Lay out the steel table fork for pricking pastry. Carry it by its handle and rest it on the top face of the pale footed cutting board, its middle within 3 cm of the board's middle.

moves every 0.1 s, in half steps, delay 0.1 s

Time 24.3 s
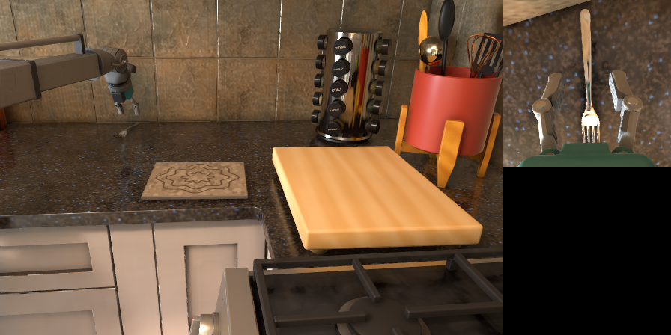C523 R405588563505589546599500490040e395545517

hold
hold
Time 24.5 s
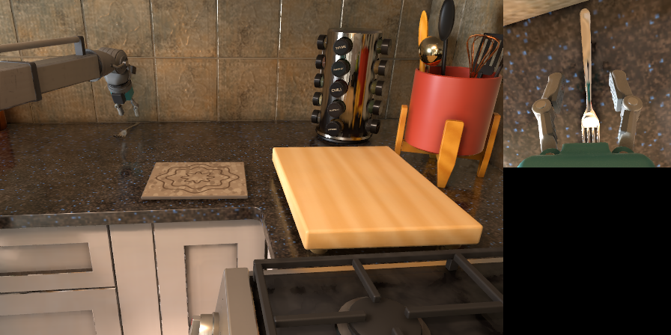C523 R405588563505589546600500490040e395545517

hold
R500506500e499508497
R500520500e499522497
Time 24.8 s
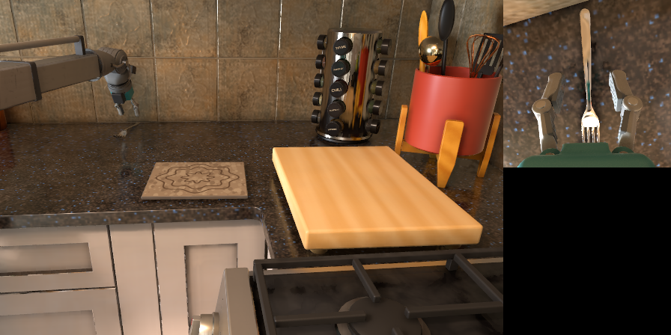C523 R405588563505589546599500490040e395545517

R500536500e500536500
R500544500e500542500
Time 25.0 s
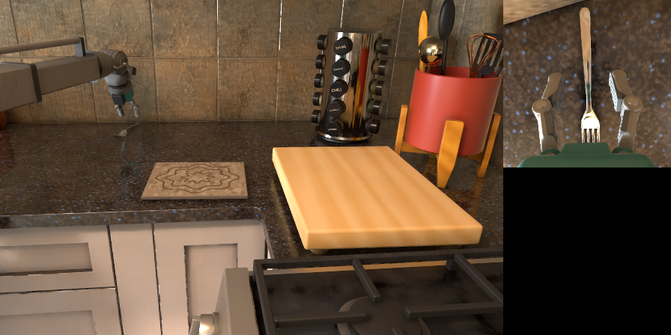C523 R405591563505589546599500490040e395549517

R500542500e499542497
R500528500e499530497
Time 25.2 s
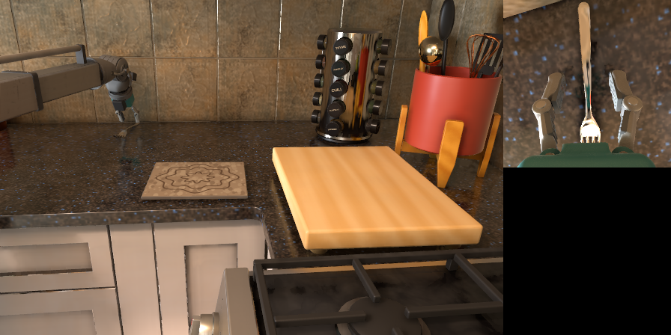C523 R405596563505589546600500490040e395554517

Re499512497
hold
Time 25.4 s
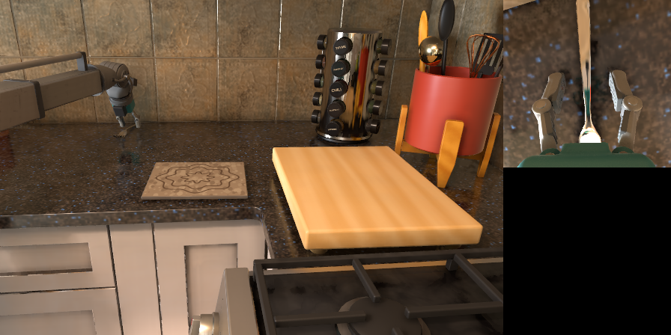C523 R405598563505589546599500490040e395555517

hold
R500500500
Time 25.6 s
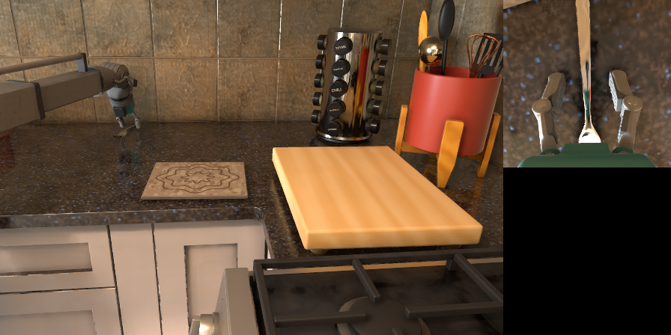C523 R405598563505589546599500490040e395555517

hold
R500500500500502500460
hold
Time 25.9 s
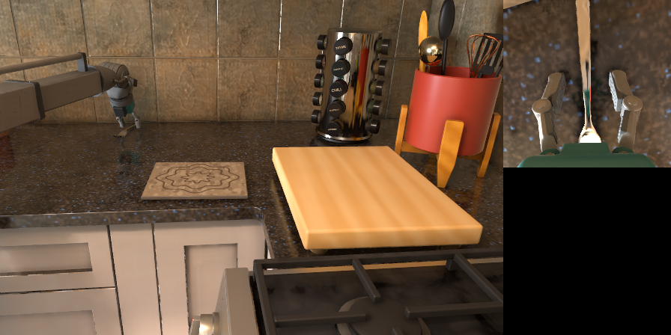C523 R405598563505589546599500490040e395555517

hold
hold
